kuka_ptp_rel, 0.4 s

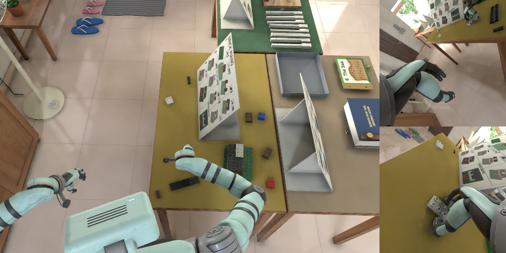R joints 41 48 -40 109 57 -107 116, 528 -228 779, 0 10 -99, 87 -48 -5, 27, tips 13 12 91, 13 66 91, 6 37 62. L joints 52 80 -41 132 86 -69 52, 447 202 917, 0 0 -100, -82 57 0, 39, tips 12 -13 104, 18 -65 105, 3 -65 105. Torso joints 197. Base. Camera -41 -119 2014, 50 -11 -86, -22 -98 0

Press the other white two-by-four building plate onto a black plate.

R: GRIP(19.8)
R: SET_thumb({thumb_x 0.1, thumb_y 5.1, thumb_z 0.0})
R: SET_index({index_x 0.2, index_y -5.3, index_z 0.2})
L: GRIP(39.2)
